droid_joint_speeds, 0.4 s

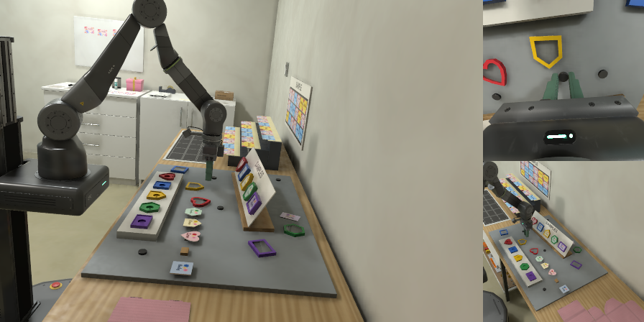R joints -17 43 93 0 44 18, 531 77 52, 0 0 -100, 2 100 0, 19. Torso joints 442. Base. Camera 597 -1148 487, 3 96 -29, 99 0 10

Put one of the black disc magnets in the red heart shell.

[-0.17, -0.41, 0.65, 0.00, -0.25, 0.15, 0.87, 0.000, 0.000, 0.000, 0.000]
